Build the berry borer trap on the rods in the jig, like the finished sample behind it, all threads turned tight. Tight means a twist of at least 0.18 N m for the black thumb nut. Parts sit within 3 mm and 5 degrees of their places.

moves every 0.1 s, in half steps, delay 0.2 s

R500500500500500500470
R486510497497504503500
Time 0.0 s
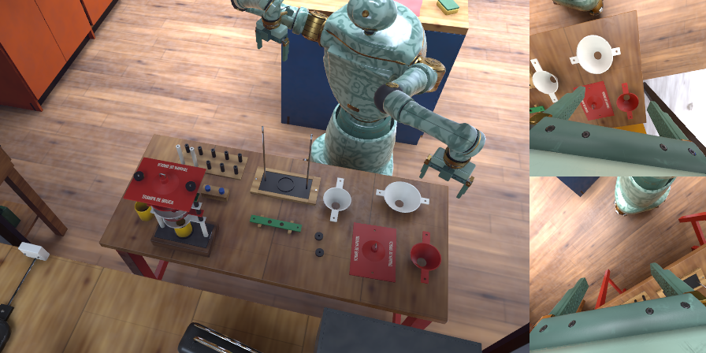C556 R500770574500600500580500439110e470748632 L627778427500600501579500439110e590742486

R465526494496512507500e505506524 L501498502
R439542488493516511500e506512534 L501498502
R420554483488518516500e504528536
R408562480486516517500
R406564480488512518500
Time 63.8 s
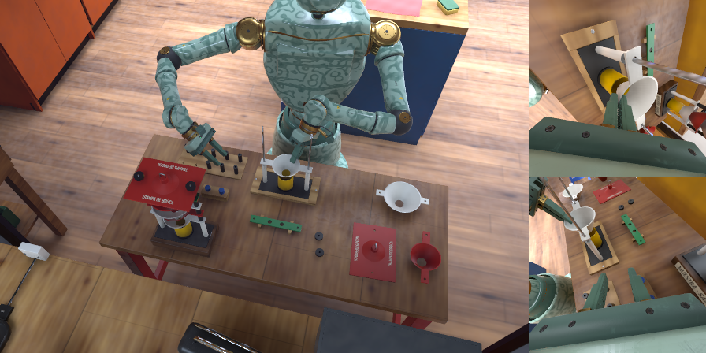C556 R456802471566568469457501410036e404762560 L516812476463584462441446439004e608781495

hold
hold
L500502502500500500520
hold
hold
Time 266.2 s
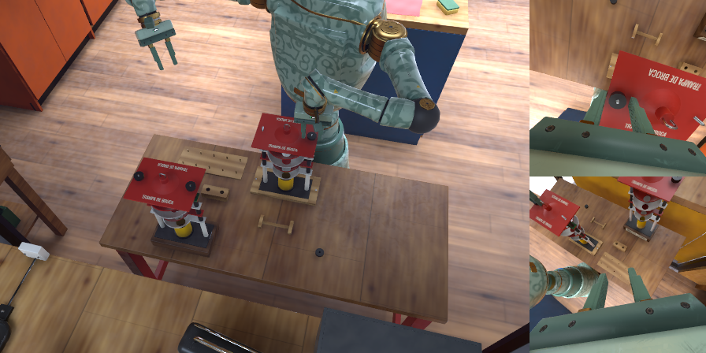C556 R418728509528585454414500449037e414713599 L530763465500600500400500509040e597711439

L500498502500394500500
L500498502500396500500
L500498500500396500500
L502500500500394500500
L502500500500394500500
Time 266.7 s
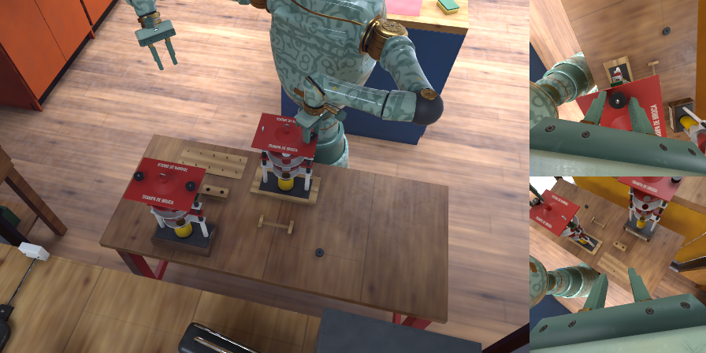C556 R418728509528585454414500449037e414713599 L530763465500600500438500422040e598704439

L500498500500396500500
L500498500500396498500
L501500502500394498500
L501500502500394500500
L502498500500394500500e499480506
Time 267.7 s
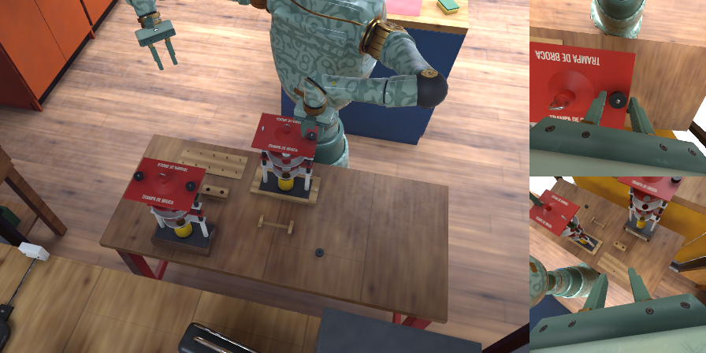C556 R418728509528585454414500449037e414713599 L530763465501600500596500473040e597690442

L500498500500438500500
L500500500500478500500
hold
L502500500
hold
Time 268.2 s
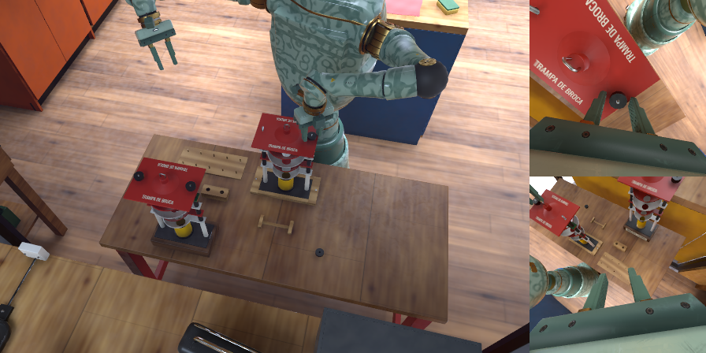C556 R418728509528585454414500449037e414713599 L530763465501600500592499539040e595684444

hold
L500498500500500500482
hold
hold
hold
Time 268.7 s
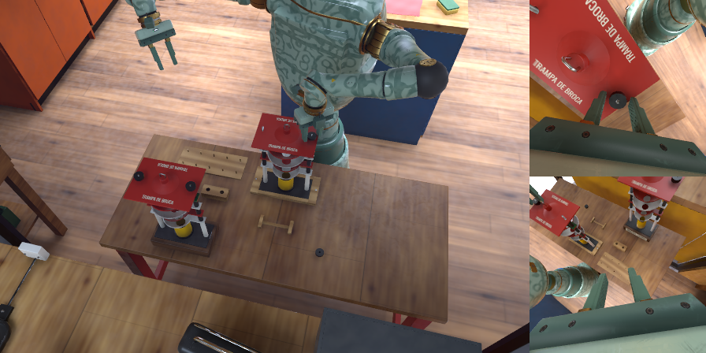C556 R418728509528585454414500449037e414713599 L530763465501600500592499539038e595685444

L500500500500524500500
L500500500500566500493
L500500500500596500500
L500500500500606500500
L500500500500606500504
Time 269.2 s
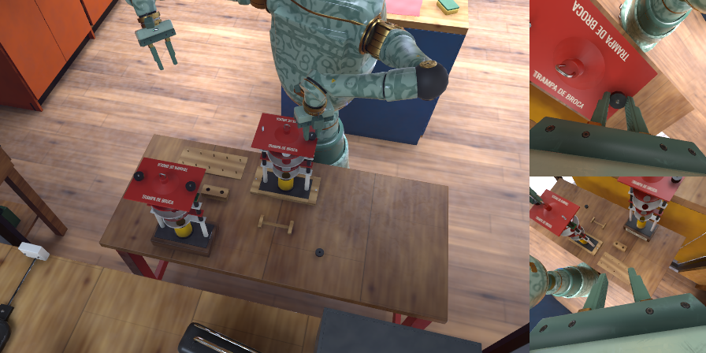C556 R418728509528584454414500449037e414713599 L530763465501600500598499518027e596686443

L500500500502606500500
L500500500502606500500
L502500500500606500500
L501500502500606500500
L502500500502608500500
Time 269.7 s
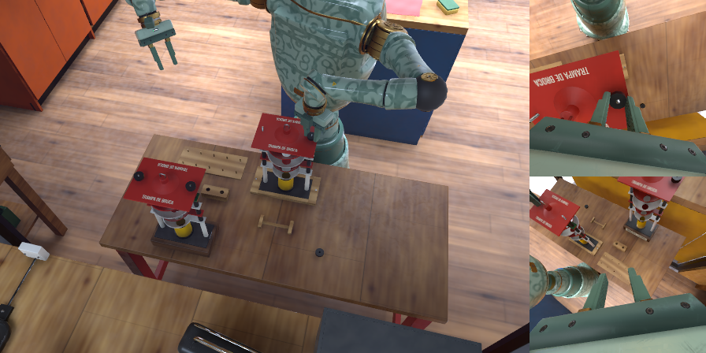C556 R418728509528585454414500449037e414713599 L530763464501600500569499427027e597694441

L500500500502608500500
L500500500502608500500
L501500502502606500500
L501500502502606500500
L502500500502606500500
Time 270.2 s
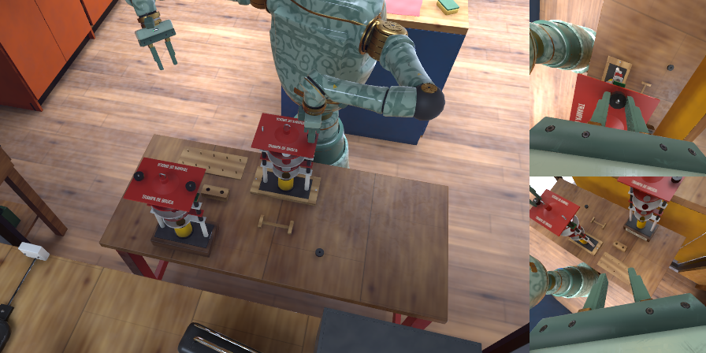C556 R418728509528585454414500449037e414713599 L530763464501600500476500403027e597701440

L500500500502608500500
L500500500502608500500
L501500502500606500500
L501500502500606500500
L500500500502608500500
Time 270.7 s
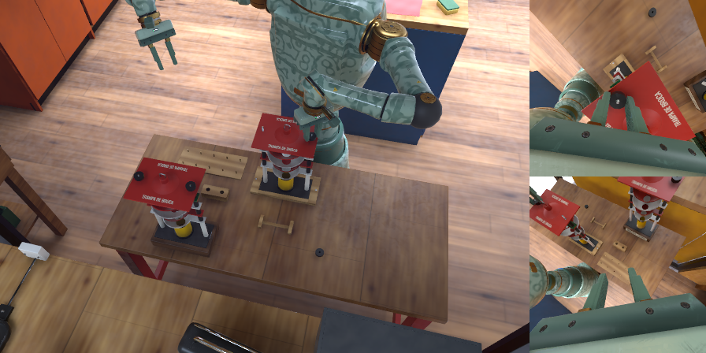C556 R418728509528585454414500449037e414713599 L530763465501600500406501467027e597708439

L500500500502606500500
L500500500502606500500
L502500500500608502500e500536502
L500500500500608502500
L500500500502608500500
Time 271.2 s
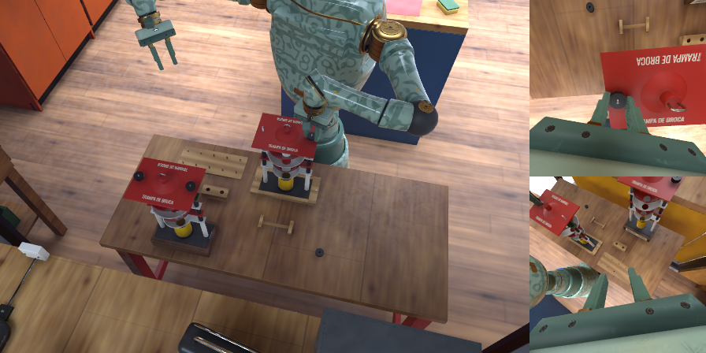C556 R418728509528585454414500449037e414713599 L530763465501600500421501561027e597715439

L500500500502608500500
L500500502500608500500
L501500502500608502500
L502500500502610500490e495538505
L502500500502610500490
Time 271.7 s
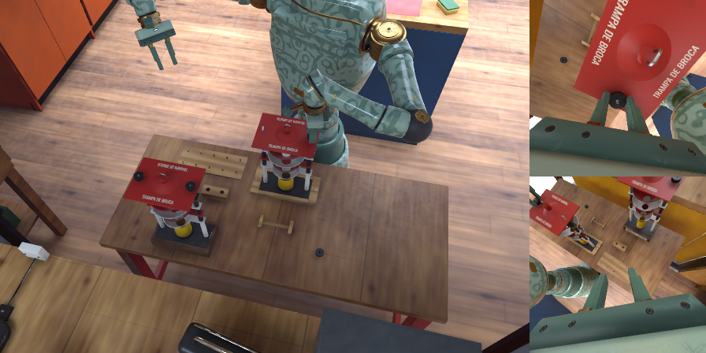C556 R418728509528585454414500449037e414713599 L530763465500600500507500600029e596723439

L500500500500608500490
L500500500500608500500
L500500502500584500490
L500500502500542500490
L500500500500512500490
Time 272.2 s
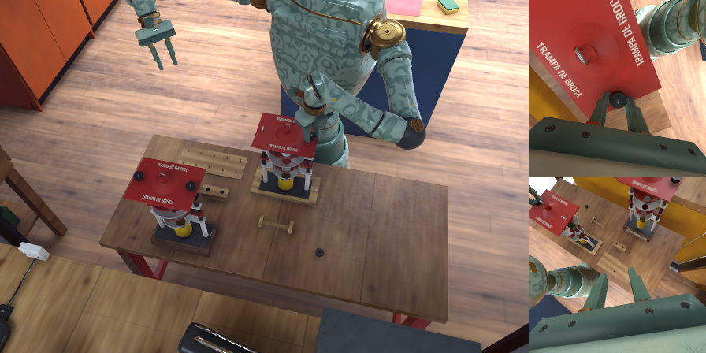C556 R418728509528585454414500449037e414713599 L530763464500600500588500548030e594732441

L500500500500504500490
L500500500500502500500
hold
hold
L500500500500500500519
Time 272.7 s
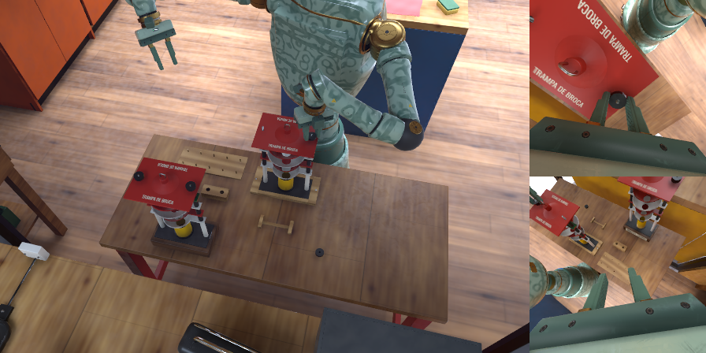C556 R418728509528585454414500449037e414713599 L530763465500600500595500531029e593733441

hold
hold
hold
L502486500
L502464500500498500500
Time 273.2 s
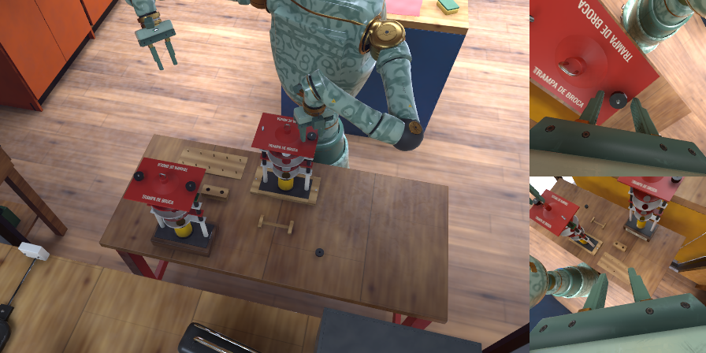C556 R418728509528585454414500449037e414713599 L530763464500600500595500531048e593734441

L501454496500488500500
L501460486500474500500
L504474476500466502500
L505488470500462502500
L505496470500462500500e514498501
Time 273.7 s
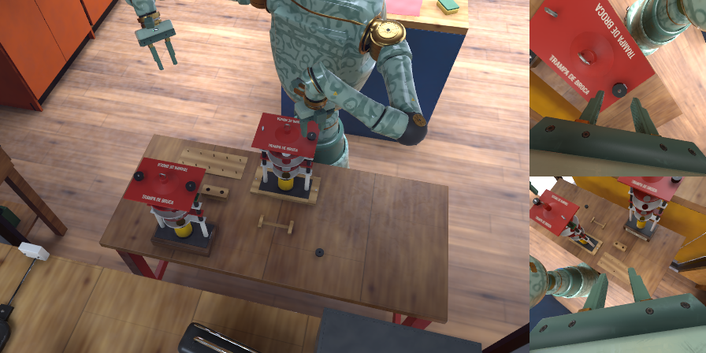C556 R418728509528584454414500449037e414713599 L530755462500600500590500543048e593726439

L505498470500462500500
L505500472500462500500
L504498474500462500500
L504498474500462500500
L505500472500462500500
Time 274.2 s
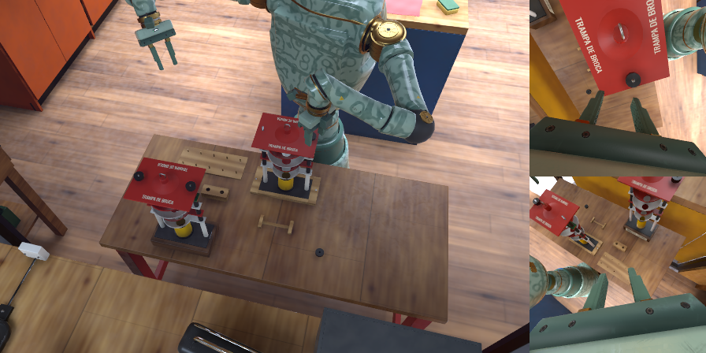C556 R418728509528585454414500449037e414713599 L531754454500600500569500572048e598723439

L504500474500462500500
L504500474498462500500
L505502472500462500500
L505504472500462500500
L504506474500464500500
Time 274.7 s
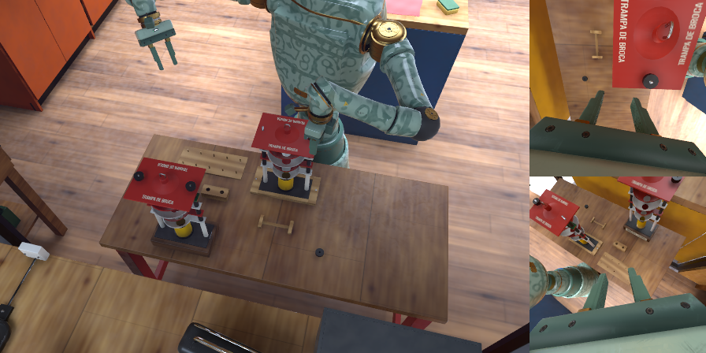C556 R418728509528585454414500449037e414713599 L532754447500600500539500592048e600721440

L504506474500464500500
L505508472498462500500
L505510472498462500500
L505514472500462500500
L504516474500462500500
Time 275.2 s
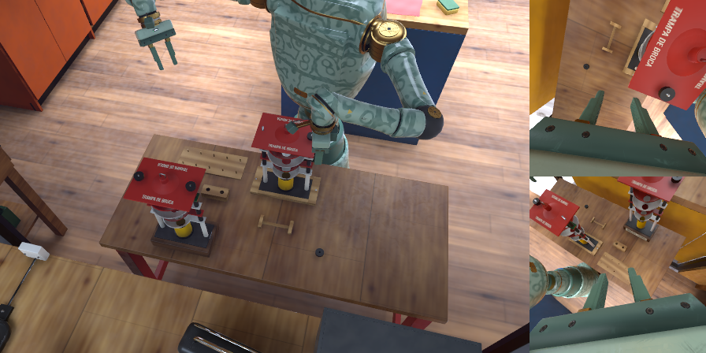C556 R418728509528585454414500449037e414713599 L533756439500600500505500600048e603720440

L504518474500462500500
L502518474500462502500
L505522472500462502500
L504524474498462500500
L504528474498462500500
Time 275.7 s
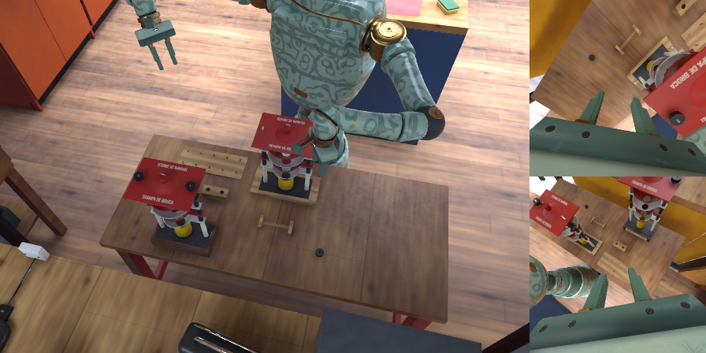C556 R418728509528585454414500449037e414713599 L533761432499600500469500595048e604721440

L504530474500462500500
L505532472500462500500
L505536472500462500500
L504538474500462500500
L504542474500462500500
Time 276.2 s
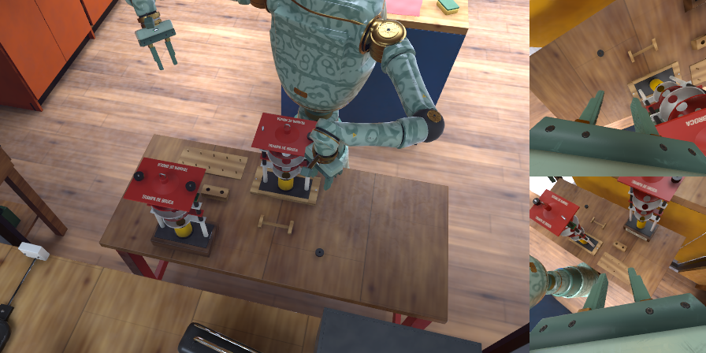C556 R418728509528585454414500449037e414713599 L534769425500600500438500578048e605724441

L502544474498462500500
L504548474498464500500
L505552472500462502500
L505556472500462502500
L504558474498462500500
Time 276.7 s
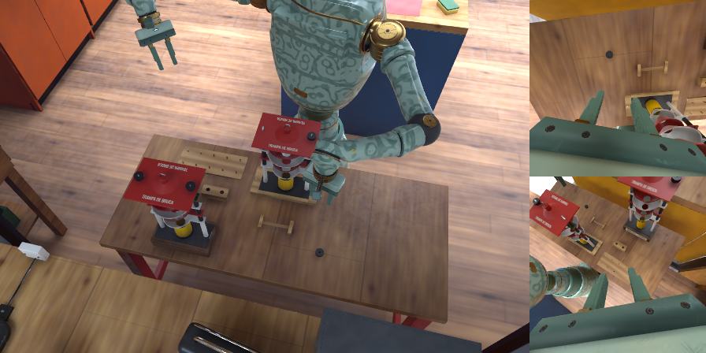C556 R418728509528585454414500449037e414713599 L535782417500600500414500551048e604728441

L504562474498462500500
L504566474500462500500
L505570472500462500500
L502574474498462501500
L502578474498462501500
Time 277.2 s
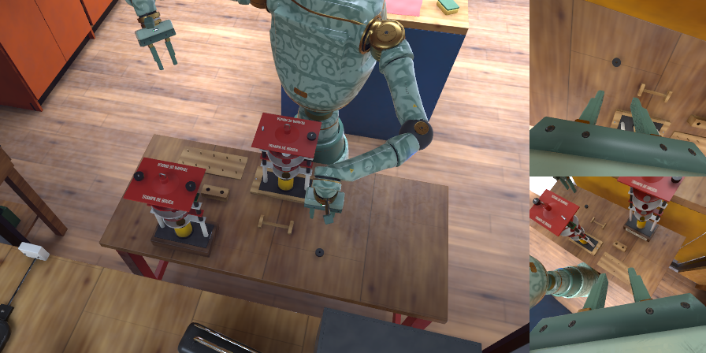C556 R418728509528585454414500449037e414713599 L536799410500600501402500517048e601735442

L504584474500464500500
L504588474500464500500
L504584476498466500500
L503570480498472500500
L501546488498482501500
